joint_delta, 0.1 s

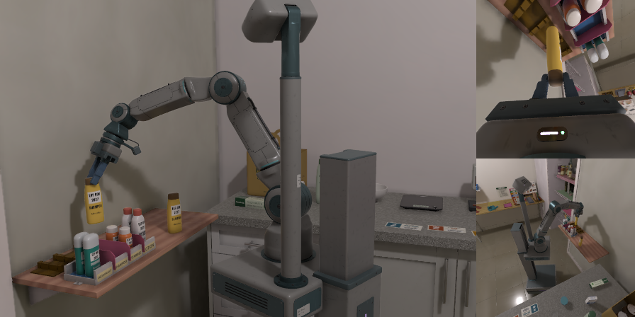R joints -15 25 17 86 23 52 -64, 547 365 1179, 7 53 -85, -99 13 0, 29. Torso joints 572. Base. Camera -866 1088 1501, 71 -68 -17, -69 -72 -2

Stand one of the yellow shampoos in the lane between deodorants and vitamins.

R502517530484498536435492
